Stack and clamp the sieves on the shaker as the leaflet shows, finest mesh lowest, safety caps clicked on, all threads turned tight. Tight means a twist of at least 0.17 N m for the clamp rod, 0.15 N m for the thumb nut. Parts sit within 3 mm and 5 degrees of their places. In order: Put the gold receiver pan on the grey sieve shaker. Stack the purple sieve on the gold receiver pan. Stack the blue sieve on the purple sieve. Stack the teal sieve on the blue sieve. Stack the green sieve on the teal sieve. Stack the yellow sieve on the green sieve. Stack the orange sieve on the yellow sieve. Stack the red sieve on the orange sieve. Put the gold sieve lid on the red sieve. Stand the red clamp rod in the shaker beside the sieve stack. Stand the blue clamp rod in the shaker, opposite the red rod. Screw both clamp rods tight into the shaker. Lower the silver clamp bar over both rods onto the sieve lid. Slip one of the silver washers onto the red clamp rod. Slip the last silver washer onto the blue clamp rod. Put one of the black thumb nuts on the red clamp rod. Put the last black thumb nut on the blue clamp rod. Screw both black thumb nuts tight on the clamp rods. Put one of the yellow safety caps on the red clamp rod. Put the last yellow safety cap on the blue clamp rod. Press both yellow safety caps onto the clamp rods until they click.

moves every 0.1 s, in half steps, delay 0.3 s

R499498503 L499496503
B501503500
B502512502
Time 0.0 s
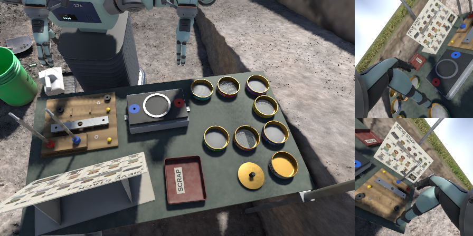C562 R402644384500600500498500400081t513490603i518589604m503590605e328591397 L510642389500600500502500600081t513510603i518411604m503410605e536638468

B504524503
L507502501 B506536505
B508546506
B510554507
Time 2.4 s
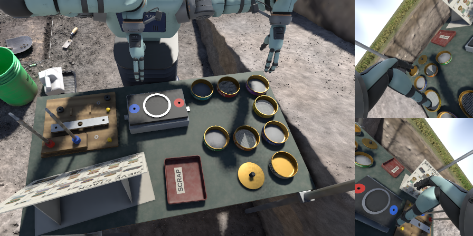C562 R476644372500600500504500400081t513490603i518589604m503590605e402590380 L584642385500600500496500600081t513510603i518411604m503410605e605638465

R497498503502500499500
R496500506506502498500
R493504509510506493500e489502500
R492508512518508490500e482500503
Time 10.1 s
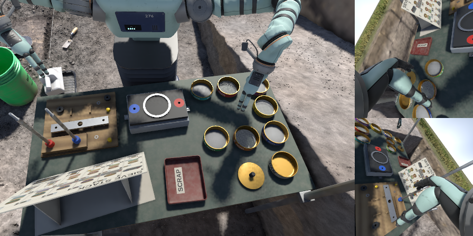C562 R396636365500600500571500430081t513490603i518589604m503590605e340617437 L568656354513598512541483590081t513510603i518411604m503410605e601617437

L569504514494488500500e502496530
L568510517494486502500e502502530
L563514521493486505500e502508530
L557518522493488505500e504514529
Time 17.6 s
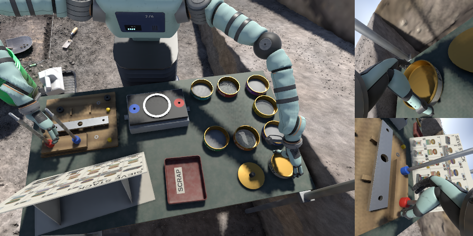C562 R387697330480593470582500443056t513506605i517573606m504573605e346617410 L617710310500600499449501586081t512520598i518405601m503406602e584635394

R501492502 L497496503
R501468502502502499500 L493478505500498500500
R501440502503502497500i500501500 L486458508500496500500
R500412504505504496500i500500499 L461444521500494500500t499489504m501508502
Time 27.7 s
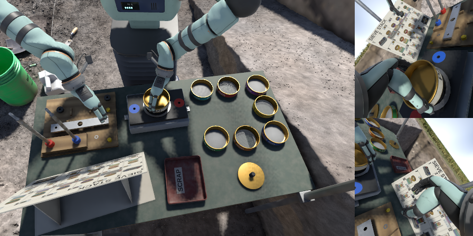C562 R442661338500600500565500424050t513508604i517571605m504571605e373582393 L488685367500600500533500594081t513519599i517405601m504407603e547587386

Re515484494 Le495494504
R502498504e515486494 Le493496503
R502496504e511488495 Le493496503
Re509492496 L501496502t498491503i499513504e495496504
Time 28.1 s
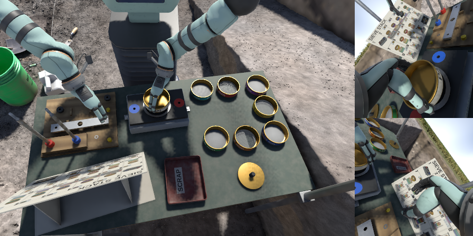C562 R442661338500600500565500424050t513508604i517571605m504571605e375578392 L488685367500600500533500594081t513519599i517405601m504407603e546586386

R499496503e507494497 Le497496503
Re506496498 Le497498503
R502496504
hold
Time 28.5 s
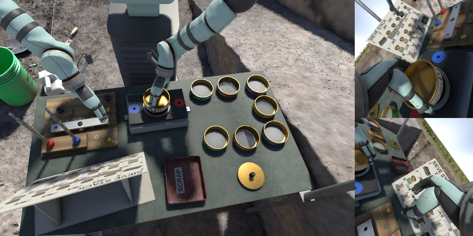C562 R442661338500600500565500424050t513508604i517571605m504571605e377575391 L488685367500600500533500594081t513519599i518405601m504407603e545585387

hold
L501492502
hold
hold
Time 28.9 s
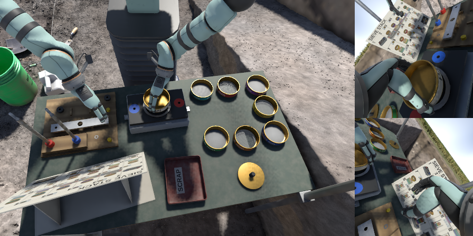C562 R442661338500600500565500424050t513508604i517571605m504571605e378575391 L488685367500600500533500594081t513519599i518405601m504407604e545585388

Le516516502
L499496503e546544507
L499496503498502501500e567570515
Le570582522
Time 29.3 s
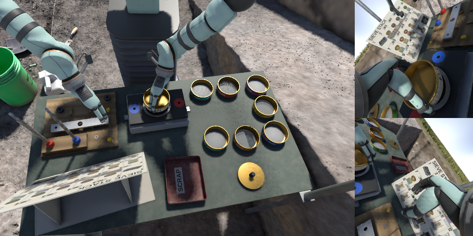C562 R442661338500600500565500424050t513508604i517571605m504571605e378575391 L488685367500600500533500594081t513519599i518405601m504407604e545584388

Le563588530
Le553592534
Le543594540
R499498503 Le534598544
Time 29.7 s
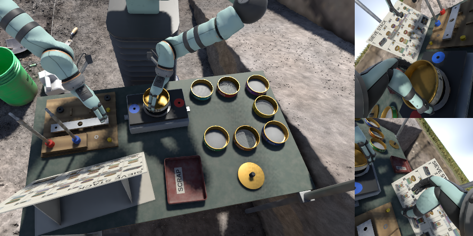C562 R442661338500600500565500424050t513508604i517571605m504571605e377575391 L488685367500600500534500594081t513519599i518405601m504407604e557597391

Le523598549
Le512602554
Le503576542
hold
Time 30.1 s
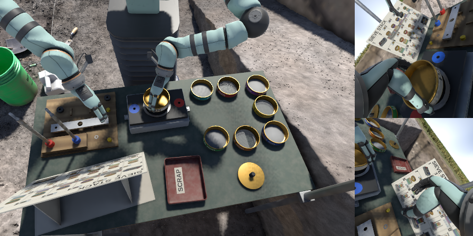C562 R442661338500600500565500424050t513508604i517571605m504571605e377575391 L488685367500600500534500594081t513519599i518405601m504407604e567618399

hold
hold
hold
L500508500
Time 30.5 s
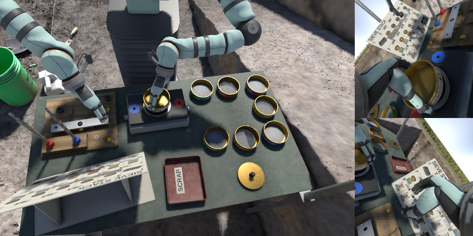C562 R442661338500600500565500424050t513508604i517571605m504571605e378575391 L489685367500600500534500594081t513519599i518405601m504407604e569633408

L500522500
L500524500497500499500
L501518502
L499514503
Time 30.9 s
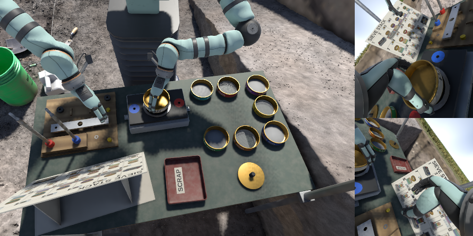C562 R442661338500600500565500424050t513508604i517571605m504571605e378575391 L488687367500600500534500594081t513519599i518405601m504407604e569633408

L499512503
L501506502
hold
hold
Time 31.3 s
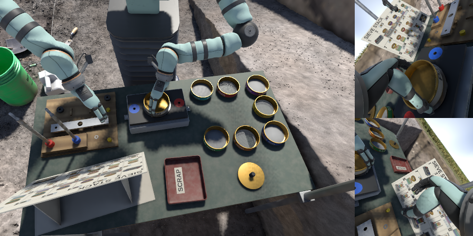C562 R442661338500600500565500424050t513508604i517571605m504571605e378575391 L488692367500600499534501594081t513519599i518405601m504407604e568636409

R497476503499498503500 Lt499496502i500506502m500504501
R489454505497496503500t500499500i500501500 Lt501500500i500500501m500500501
R465440509493494505500 Lt500501499i500499499m500499499
R437434509492494508500m500501500 Lt499501499i500499499m500499499
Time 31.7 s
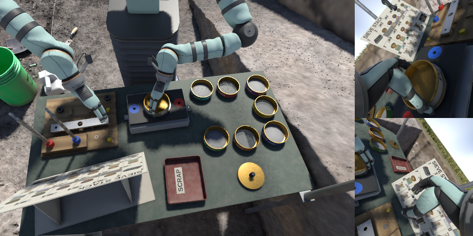C562 R442660338500600500565500424050t513508604i517571605m504571605e378575391 L488692367500600499534501594081t513519599i518405601m504407604e568637409

R418440511494494507500 Lt499502499i500499499m500498498
R408452513494492507500 L499494503t500502498i500498498m500497498
R403460511492492508500 L498478501t500505496i499494495m500491494
R401462512492494508500t500499500 L501462502i500495496m500493495
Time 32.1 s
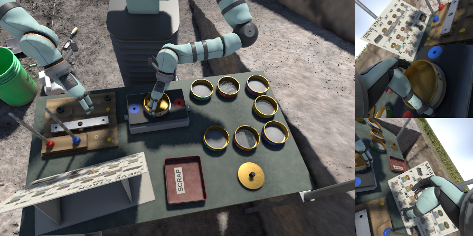C562 R432648339496600495568499427051t513507604i517571605m504571605e372566398 L488692367500600499534501594081t513521598i518403600m503405603e568637409

R401470512494494507500 L514466507t500501499
R407482511494492507500i500501500m500501500 L531476513
R426516510493492509500 L561490520502502499500
R448552507491492510500t500499500e486522508 L586500529502504499500
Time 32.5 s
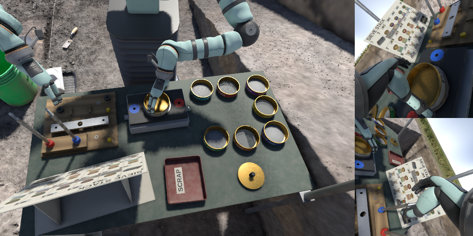C562 R410639341492599489572498430052t513507604i517571605m504572605e357565412 L489687367500600499534501594081t513526594i518397595m503397597e568635409

R476580504491492510500e502518484 L596508533500504500500
R494596502492492508500i500501500m500501500e508528468 L599510534500504500500
R499602503492494508500e511540460 L600512536501504502500
R500602504492494508500t500499500 L597512535503504501500
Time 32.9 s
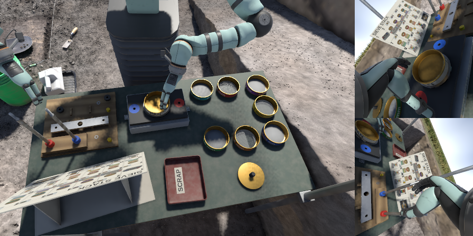C562 R395646342487598482576499435053t513506604i517572605m504572605e349570420 L503686372501600499535501594081t513525595i518397595m503397597e579630415

R502602506492492506500 L597510535502504499500
R502602504492492506500i500501500 L597510535499504498500
R498600501492494506500 L595512536500504500500
R494594496493496505500 L597512535502504499500
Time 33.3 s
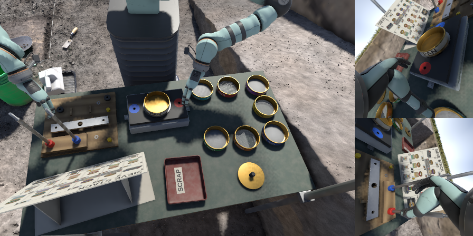C562 R395669342482596477580500439055t513506604i517573605m504573605e351579413 L525689379500600500539501592081t513525595i518397595m503397597e595621431

R481572475495496504500 L597510535502504499500
R470548454 L597510535500504500500i500499500m500499500
R468526450 L597512535m500499500
R471510458 L597512535500504500500m500499499
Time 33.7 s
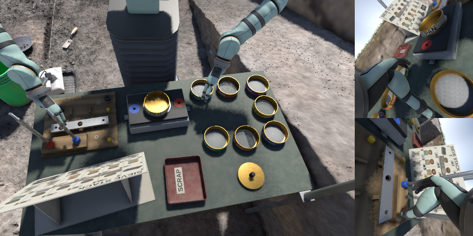C562 R394691341480594472582500443055t513506604i517574605m504573605e351599411 L546692387500600500542500591081t513525595i518397595m503397597e603608445

R481502475 L597510535
L595510536500504500500
R498496501 L595510536500504500500
L595510536502504499500
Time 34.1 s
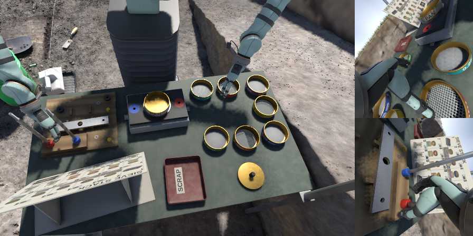C562 R387697331480594471583500444056t513506604i517574605m504573605e359601402 L567695394500600499545501590081t513525595i518396595m503396596e605598455

L595512536
L593512535500504500500t500501500
L583508532
L568506528500502500500
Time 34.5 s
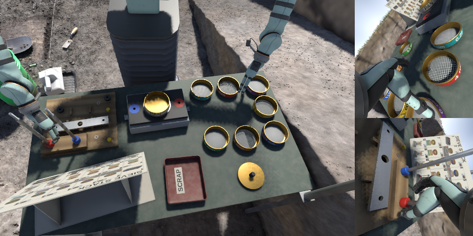C562 R387697331480593471583500444056t513506604i517574605m504573605e360600400 L589698402500600500547500588081t513525595i518396595m503395596e605593460

L539502516
hold
hold
hold
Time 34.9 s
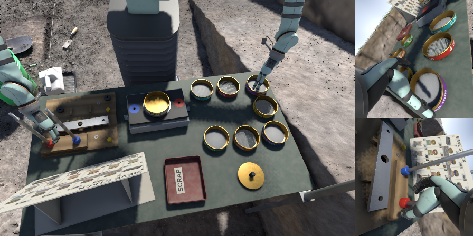C562 R387697331480593471583500444056t513506604i517574605m504573605e360600400 L606700408499600500549500587081t513526595i518396595m503395596e605595462

hold
hold
hold
L496498502
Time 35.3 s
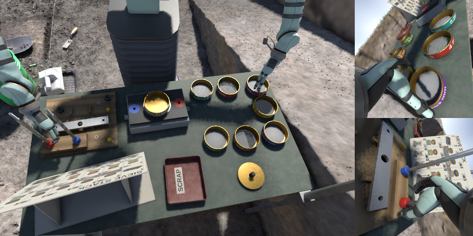C562 R387697331480593471583500444056t513506604i517574605m504573605e360600400 L606700408500600500549500587081t513526595i518396595m503395596e605595462

hold
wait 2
L502516499t500499500i500501500m500501501
L503534497t500498501i500502501m500502501
L501540497t500496502i500504502
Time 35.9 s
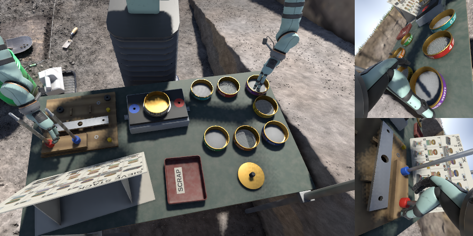C562 R387697331480593471583500444056t513506604i517574605m504573605e360600400 L606700408500600500549500587081t513526595i518396595m503395596e605595462

L502538499499500498500t500498501i500501501m500501501
L500522500t500496502i500502501m500502501
Lt500491504i500506502m500504501
Lt500501500i500499500m500499500
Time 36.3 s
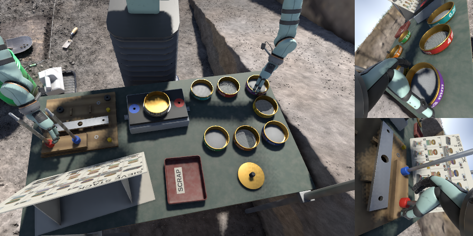C562 R387697331480593471583500444056t513506604i517574605m504573605e360600400 L607708407500600500549500587081t513524596i518399596m503397597e605601461

Lt500503498i500500501m500501502
Li500497499m500504504
hold
Li500498498m500506503
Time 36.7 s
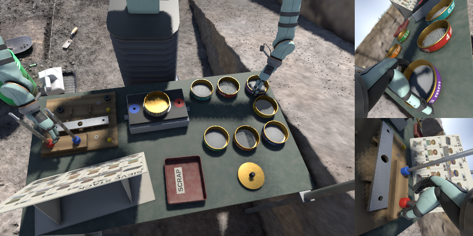C562 R387697331480593471583500444056t513506604i517574605m504573605e360600400 L607710407500600500549500587081t513521597i518400597m503398598e605604461

Lt500499500i500502501m500501500
Lt500494503i500506503m500502500
Lt501489506i499510505m500504501
Lt501486506i499511504m500506501
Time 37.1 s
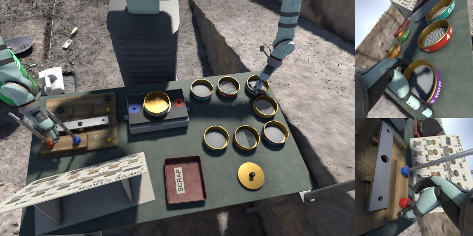C562 R387697331480593471583500444056t513506604i517574605m504573605e360600400 L607710407500600500549500587081t512524595i518398596m503404602e605604461

hold
L499498503t500486505i500509504m500507502
hold
hold
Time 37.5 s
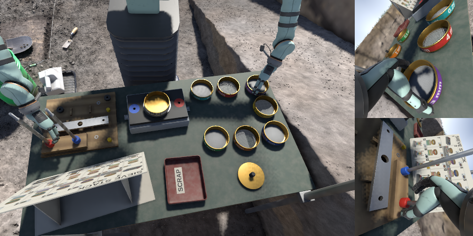C562 R387697331480593471583500444056t513506604i517574605m504573605e360600400 L607710407500600500549500587081t513519598i518404599m503405602e605604461

Lt499488504
L498496501
L496478500
L488460498500496500500
L461446490500490500500
